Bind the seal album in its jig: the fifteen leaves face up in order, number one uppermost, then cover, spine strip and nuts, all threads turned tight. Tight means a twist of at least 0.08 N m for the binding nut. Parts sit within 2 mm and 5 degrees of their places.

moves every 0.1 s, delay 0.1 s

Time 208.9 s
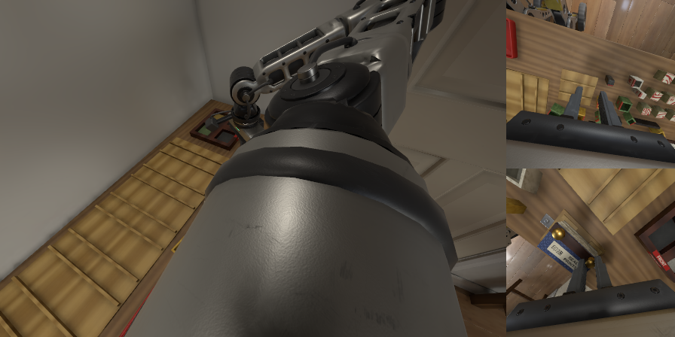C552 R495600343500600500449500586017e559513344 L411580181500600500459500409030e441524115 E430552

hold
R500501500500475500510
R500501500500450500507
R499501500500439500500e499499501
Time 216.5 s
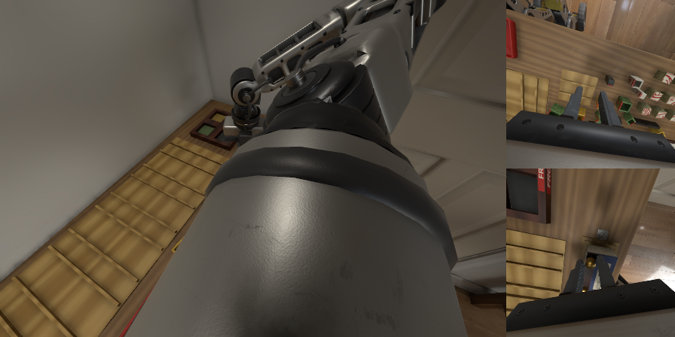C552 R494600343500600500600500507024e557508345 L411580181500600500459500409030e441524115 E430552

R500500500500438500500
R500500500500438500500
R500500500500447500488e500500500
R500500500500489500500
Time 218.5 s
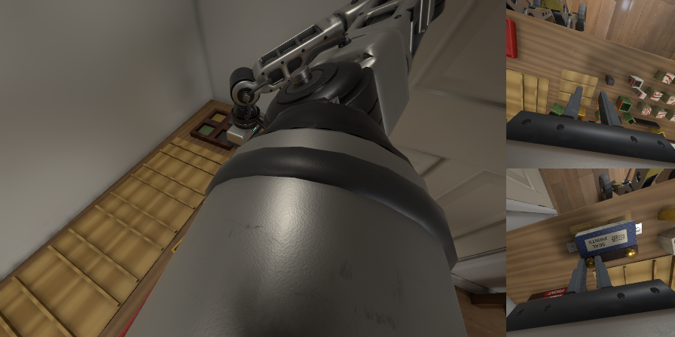C552 R494600343500600500442500418017e558511344 L411580181500600500459500409030e441524115 E430552

R500500500500561500500
R500501500500561500500
R500501500500561500500
R500501500500561500500e501504500
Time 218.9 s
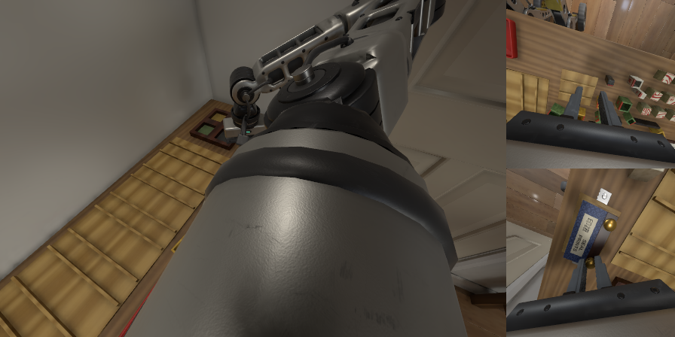C552 R494600343500600500400500494017e558512344 L411579181500600500459500409030e441524115 E430552

R500500500500561500500
R500501500500561500500
R500501500500557500500
R500500500500536500500
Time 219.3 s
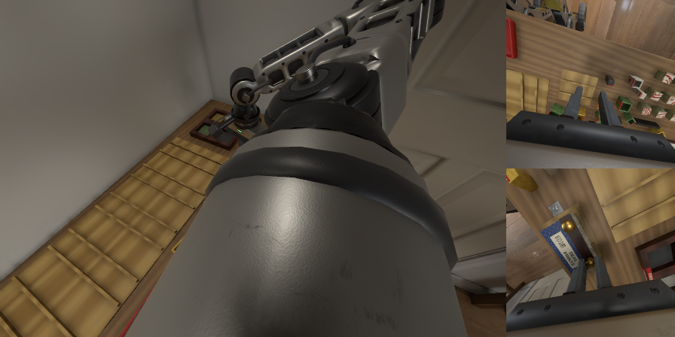C552 R494600343500600500432500574017e559513344 L411580181500600500459500409030e441524115 E430552

R500500500500514500500
hold
hold
R500500500500475500510e500502500
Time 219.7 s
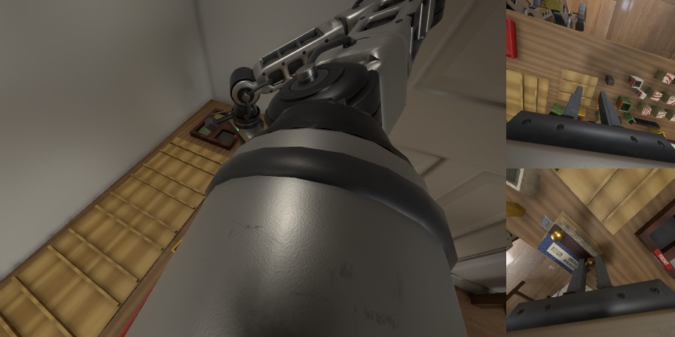C552 R494600343500600500450500587017e559513344 L411580181500600500459500409030e441524115 E430552

R500500500500450500507
R500500500500439500500
R500501500500439500500e501499500
R500500500500439500500
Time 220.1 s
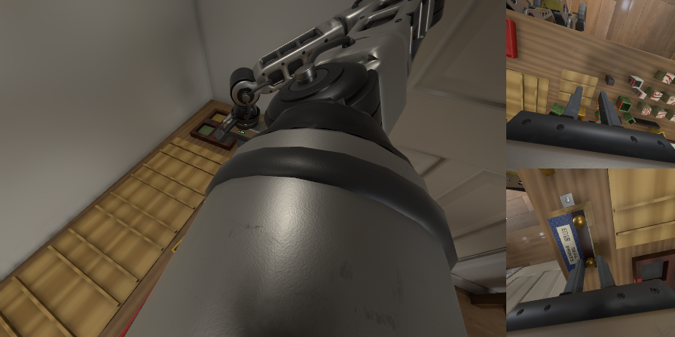C552 R494600343500600500406500535024e559513344 L411580181500600500459500409030e441524115 E430552

R500500500500439500500
R500500500500439500500
R500500500500439500500
R500499500500439500500e500499500
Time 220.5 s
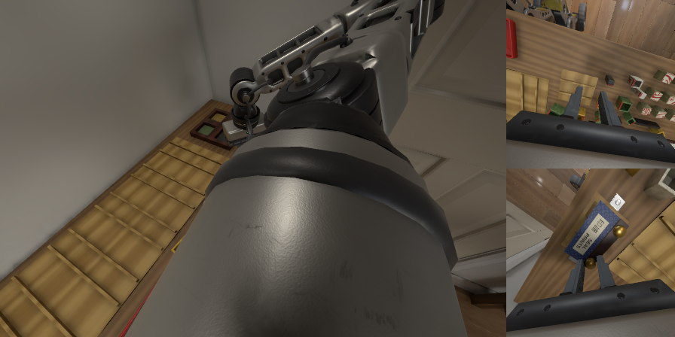C552 R494600343500600500414500449024e558512344 L411579181500600500459500409030e441524115 E430552

R500500500500439500500
R500500500500439500500
R500500500500438500500
R500500500500438500500e499499500
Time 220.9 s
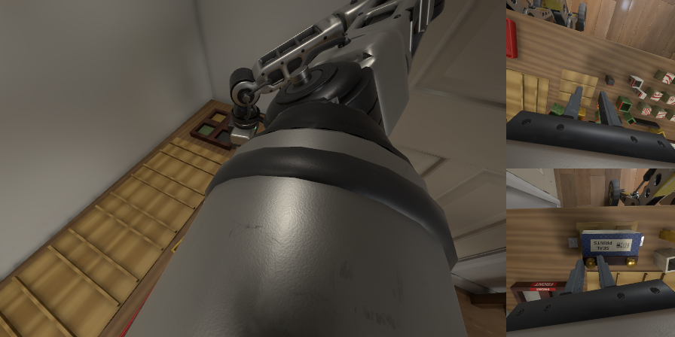C552 R494600343500600500486500401024e558511345 L411580181500600500459500409030e441524115 E430552

R500500500500439500500
R500500500500439500500
R500500500499439500500
R500500500499439500500e499499500
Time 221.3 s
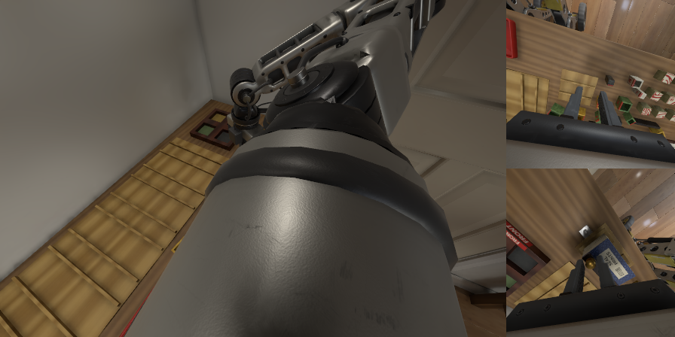C552 R494600343500600500569500428024e557510345 L411580181500600500459500409030e441524115 E430552

R500500500500439500500
R500500500501439500500
R500499500500439500500e499499500
R500499500500439500500
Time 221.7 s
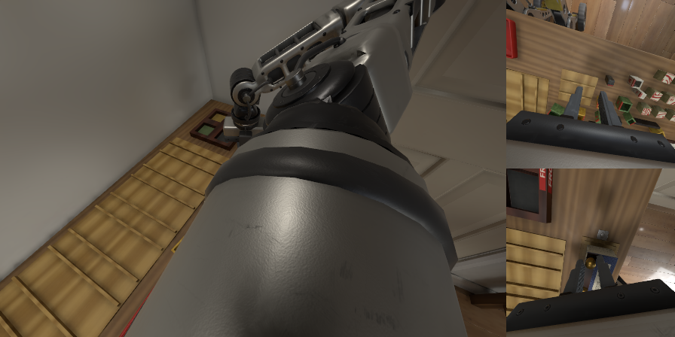C552 R494600343500600500600500509024e557509345 L411580181500600500459500409030e441524115 E430552

R500500501500439500500
R500500500500439500500
R500500500500447500489e500500500
R500500500500488500500
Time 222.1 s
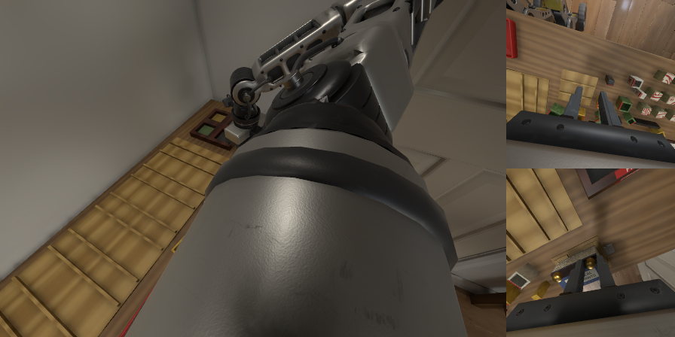C552 R494600343500600500550500587017e556508345 L411580181500600500459500409030e441524115 E430552

R500500500500533500500
R500500500500557500500
R500500500500561500500
R500500500500561500500e503504499
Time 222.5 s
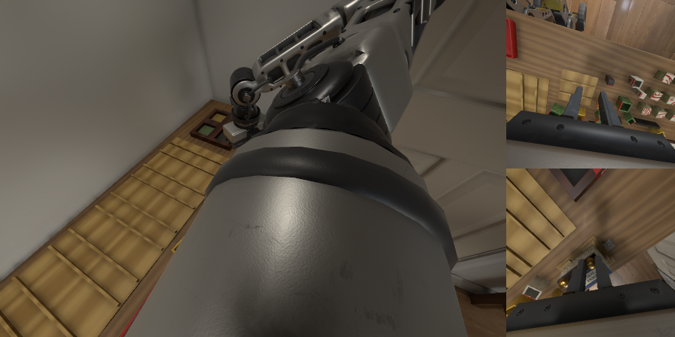C552 R494600343500600500587500549017e556508345 L411580181500600500459500409030e441524115 E430552

R500500500500561500500
R500500500500562500500
R500500500500562500500
R500500500500561500500
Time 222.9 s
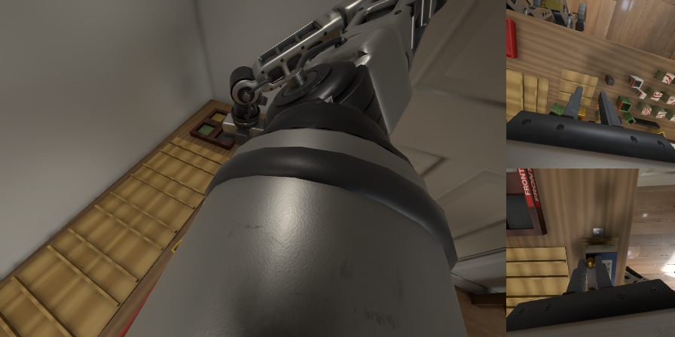C552 R494600343500600500593500462017e557509344 L411579181500600500459500409030e441524115 E430552

R500501500500561500500e503504500
R500501500500561500500
R500501500500562500500
R500501500500562500500
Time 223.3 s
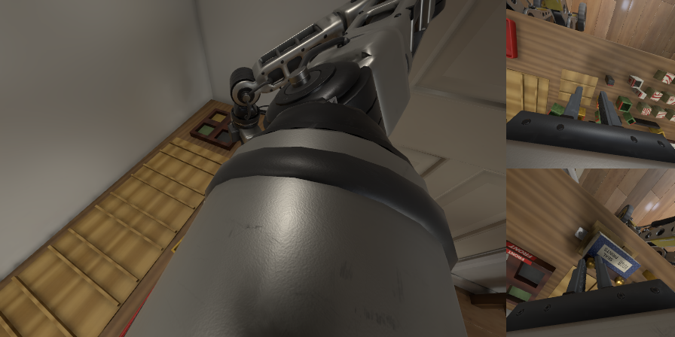C552 R494600343500600500528500404017e558510345 L411580181500600500459500409030e441524115 E430552

R500501500500561500500e504505499
R500501500500561500500
R500501500500561500500
R500501500500562500500
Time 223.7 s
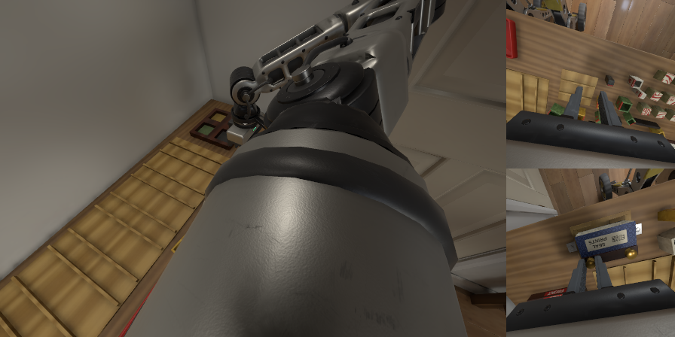C552 R494600343500600500443500418017e558511344 L411579181500600500459500409030e441524115 E430552

R500501500500562500500
R500501500500561500500
R500501500500561500500e501504500
R500501500500561500500
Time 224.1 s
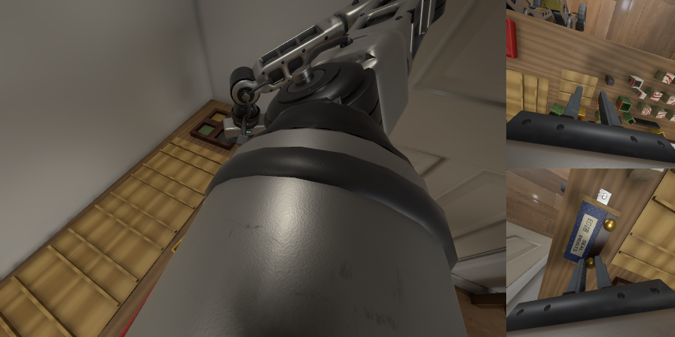C552 R494600343500600500400500494017e558511344 L411579181500600500459500409030e441524115 E430552

R500501500500562500500
R500501500500562500500e503505499
R500501500500557500500
R500501500500536500500
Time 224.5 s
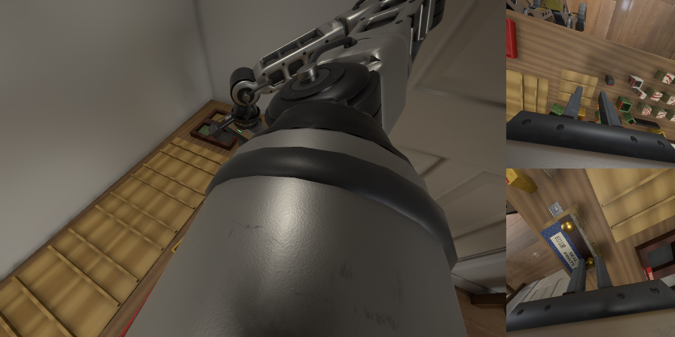C552 R494600343500600500433500574017e559513344 L411580181500600500459500409030e441524115 E430552

R500501500500514500500
hold
hold
R500500500500475500510
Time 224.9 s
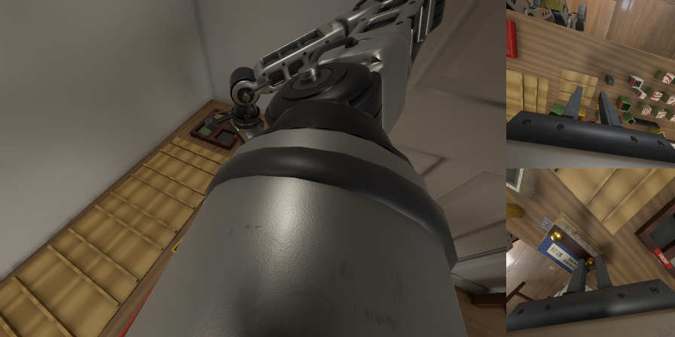C552 R494600343500600500451500587017e559514344 L411580181500600500459500409030e441524115 E430552

R500500500500450500507
R500500500500439500500
R501500500500439500500
R500500500500439500500e501499500
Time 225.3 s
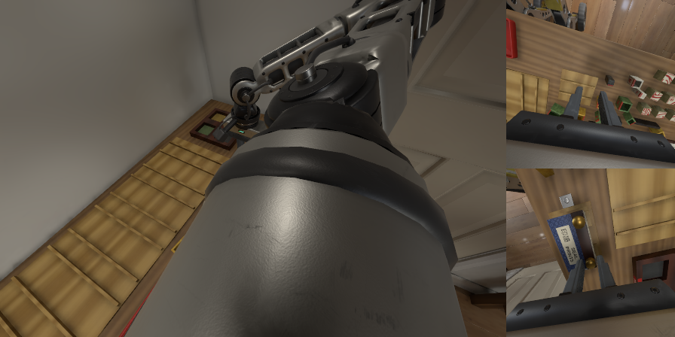C552 R494600343500600500407500536024e559513344 L411580181500600500459500409030e441524115 E430552

R500500500500439500500
R500500500500438500500
R500500500500438500500
R500500500500439500500e500499500
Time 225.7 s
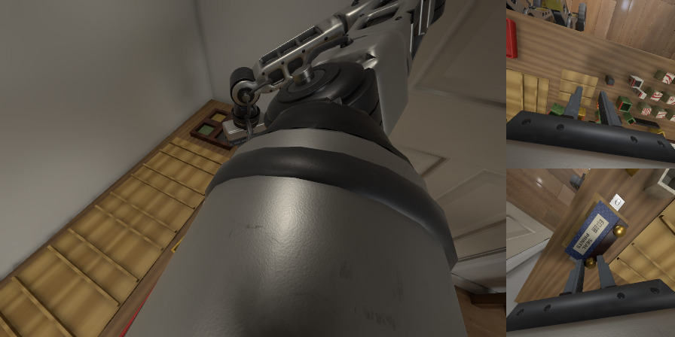C552 R495600343500600500414500449024e558512344 L411580181500600500459500409030e441524115 E430552

R500500500500439500500
R500500500500439500500
R500500500500439500500
R500500500500439500500
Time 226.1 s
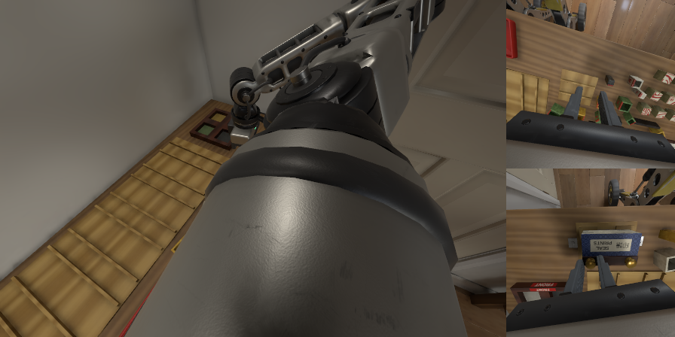C552 R494600343500600500486500401024e558511344 L411579181500600500459500409030e441524115 E430552

R500500500500439500500e501499500
R500500500500439500500
R500500500500439500500
R500500500500439500500
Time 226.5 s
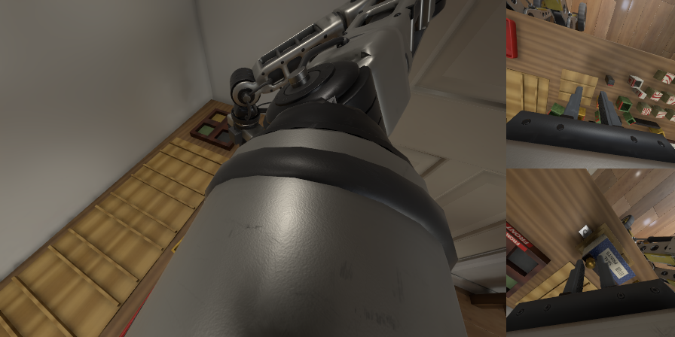C552 R494600343500600500568500427024e557510345 L411580181500600500459500409030e441524115 E430552

R500499500500439500500e501499499
R500500500500439500500
R500500500500439500500
R500500500500439499500
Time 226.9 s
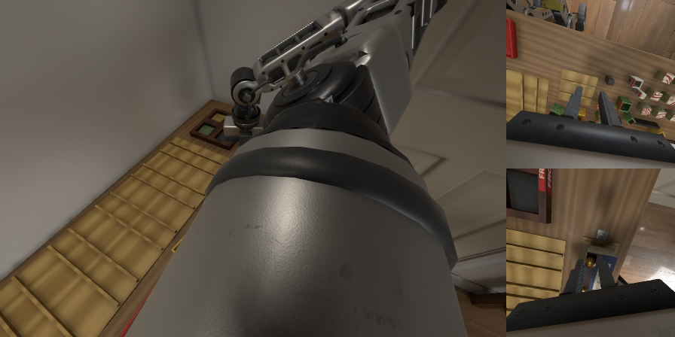C552 R494600343500600500600500507024e557509344 L411580181500600500459500409030e441524115 E430552

R500500500500438499500
R500500500500438500500e500500500
R500500501500447500485
R500500500500488500500
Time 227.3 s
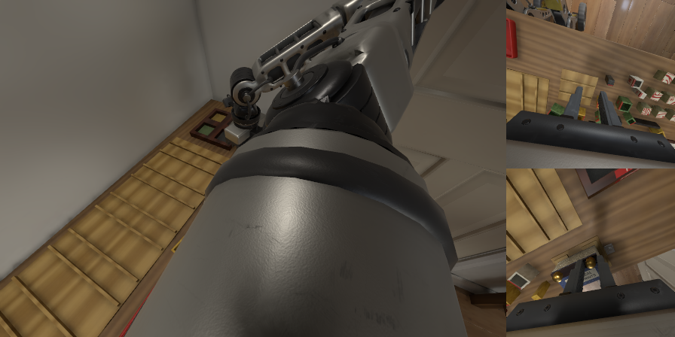C552 R494600343500600500557500582024e556508345 L411580181500600500459500409030e441524115 E430552

R500500500500531500500
R500500500500553500500
R500500500500558500500
R500501500500558500500e502505500
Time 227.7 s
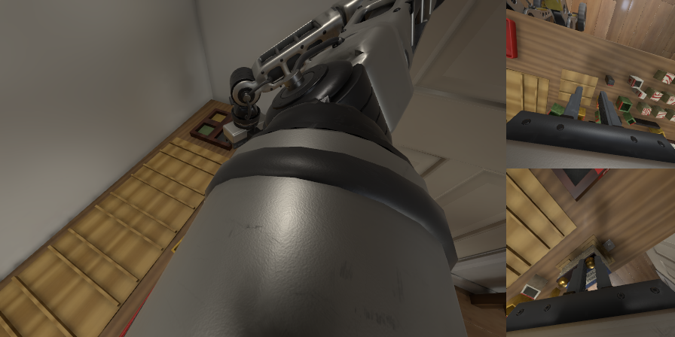C552 R494600343500600500586500551016e556508345 L411580181500600500459500409030e441524115 E430552

R500501500500558500500
R500501500500558500500
R500501500500558500500
R500501500500558501500
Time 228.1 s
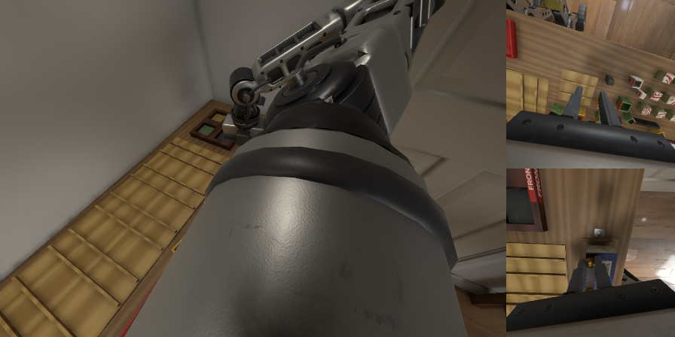C552 R494600343500600500595500469016e557509345 L411580181500600500459500409030e441524115 E430552

R500501500500558501500e502503499
R500501500500558500500
R500501500500558500500
R500501500500558500500e501504500
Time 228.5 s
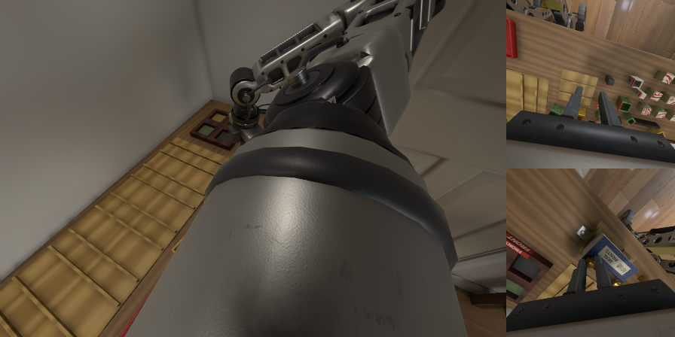C552 R494600343500600500540500408016e557510345 L411580181500600500459500409030e441524115 E430552

R500501500500558500500
R500501500500558500500
R500501500500558500500
R500501500500558500500e503505499
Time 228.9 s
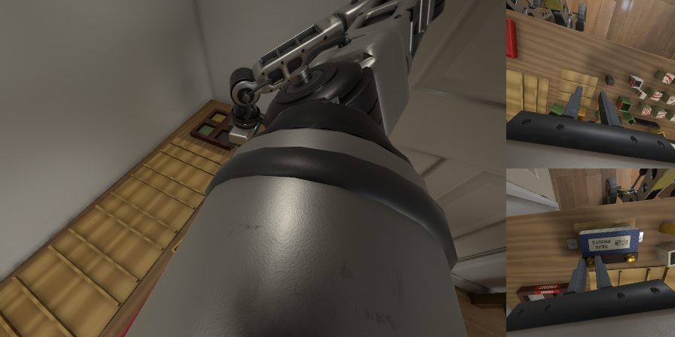C552 R494600343500600500457500410016e558511345 L411580181500600500459500409030e441524115 E430552

R500501500500558500500
R500501500500558500500
R500501500500558500500
R500501500500559500500
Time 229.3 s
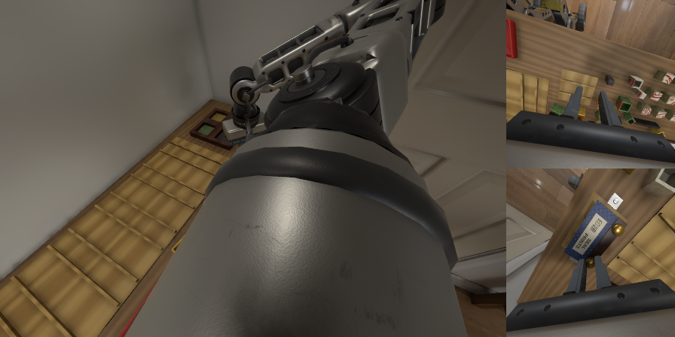C552 R494600343500600500404500472016e559512344 L411579181500600500459500409030e441524115 E430552

R500501500500559500500e502502500
R500501500500558500500
R500501500500554500500
R500501500500535500500
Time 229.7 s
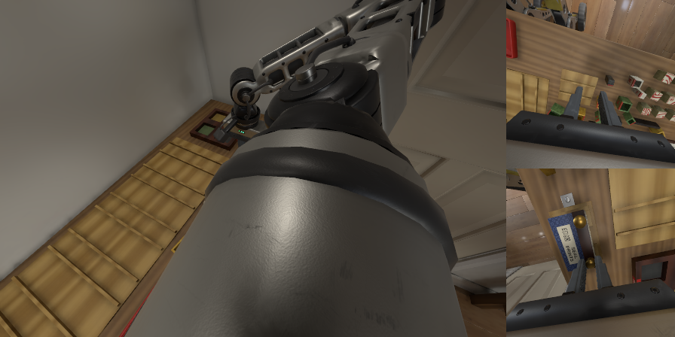C552 R494600343500600500415500553018e559513344 L411580181500600500459500409030e441524115 E430552

R500500500500514500500
hold
hold
R500500500500515500500e503505499
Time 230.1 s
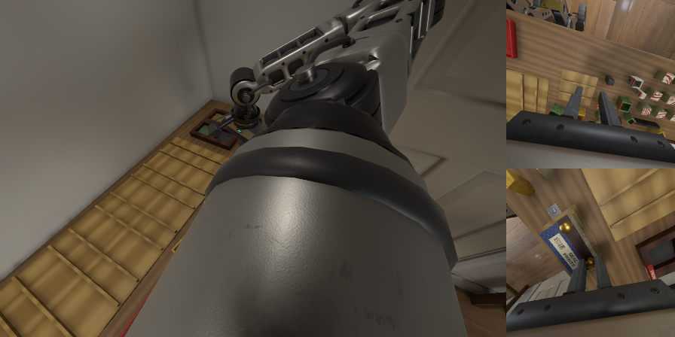C552 R494600343500600500429500570017e559513344 L411580181500600500459500409030e441524115 E430552

R500500500500527500500
R500500500500521500500
hold
hold
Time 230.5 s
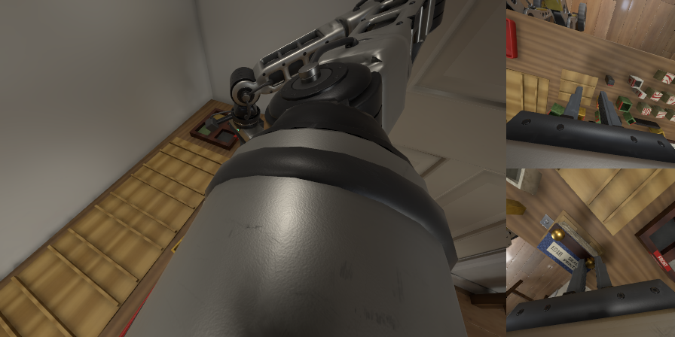C552 R494600343500600500449500586017e560514344 L411579181500600500459500409030e441524115 E430552

hold
R500500500500515500500
R500500500500527500500
R500500500500521500500
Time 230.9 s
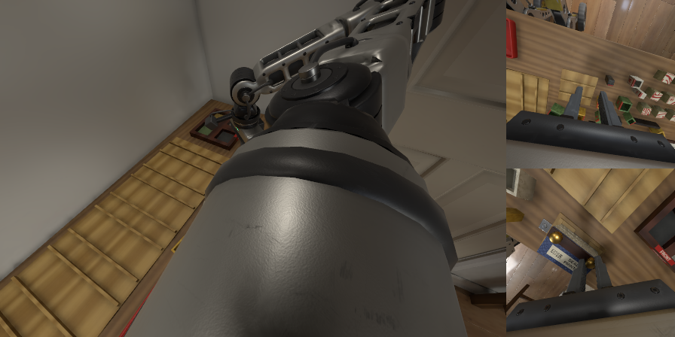C552 R494600343500600500461500592017e559514344 L411580181500600500459500409030e441524115 E430552

R500500500500509500500
hold
hold
R500500500500500500513
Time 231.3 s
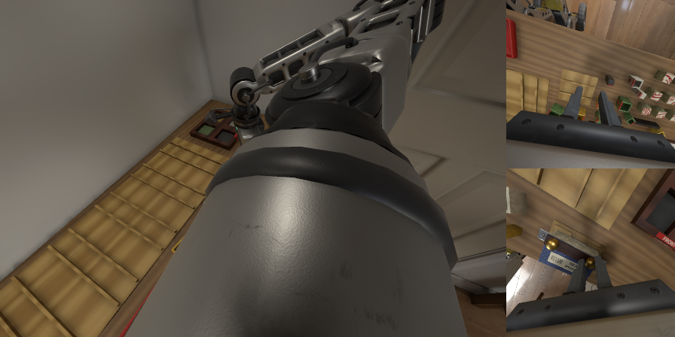C552 R494600343500600500473500596017e559514344 L411580181500600500459500409030e441524115 E430552

hold
hold
hold
R500499500500498500500
R500493500500486500500
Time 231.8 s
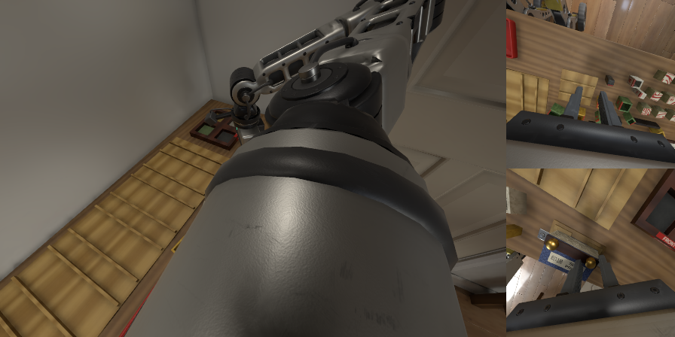C552 R494600343500600500473500596030e559514344 L411580181500600500459500409030e441524115 E430552

R499485500500474500500
R494482499500476500500
R487482497500485500500
R479479495500486500500
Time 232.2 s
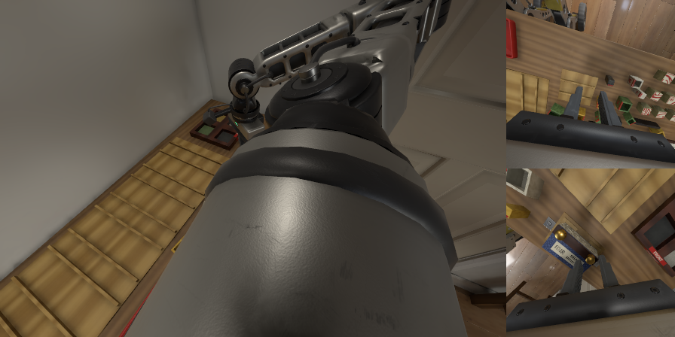C552 R493595343500600500448500586030e560513343 L411580181500600500459500409030e441524115 E430552

R473475494500481500500
R471475494500478500500
R474478495500478500500
R480484496500481500500
